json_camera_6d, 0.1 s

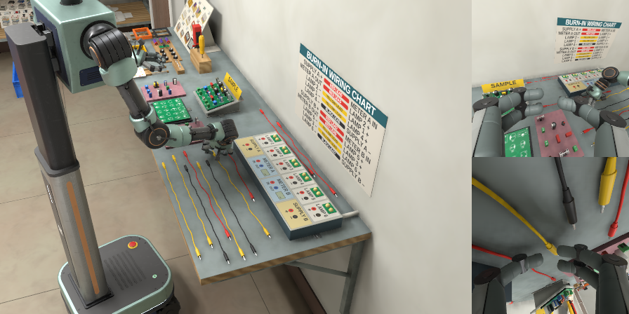R -86 -20 2033, -23 34 91, -96 -23 -16, 18, tips 0 -18 129, 12 17 130, -12 17 130. L -295 -379 2007, 94 27 19, -1 59 -81, 18, tips 0 18 130, 12 -17 130, -12 -17 130. Base. Camera 1197, 0 -81 -59
{"right": {"position": [-0.086, -0.020, 2.033], "rotation": [-0.154, 0.914, -0.376, -0.960, -0.229, -0.162], "gripper": 0.018, "thumb": [0.000, -0.018, 0.129], "index": [0.012, 0.017, 0.130], "middle": [-0.012, 0.017, 0.130]}, "left": {"position": [-0.295, -0.379, 2.007], "rotation": [0.328, -0.763, -0.557, -0.009, 0.587, -0.809], "gripper": 0.018, "thumb": [0.000, 0.018, 0.130], "index": [0.012, -0.017, 0.130], "middle": [-0.012, -0.017, 0.130]}, "base": [0.000, 0.000, 0.000]}

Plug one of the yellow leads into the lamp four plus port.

{"right": {"position": [-0.085, -0.010, 2.039], "rotation": [-0.150, 0.914, -0.376, -0.962, -0.223, -0.158], "gripper": 0.018, "thumb": [0.000, -0.018, 0.129], "index": [0.012, 0.017, 0.130], "middle": [-0.012, 0.017, 0.130]}, "left": {"position": [-0.295, -0.379, 2.007], "rotation": [0.328, -0.763, -0.557, -0.009, 0.587, -0.810], "gripper": 0.019, "thumb": [0.000, 0.019, 0.129], "index": [0.012, -0.017, 0.131], "middle": [-0.012, -0.017, 0.131]}, "base": [0.000, 0.000, 0.000]}
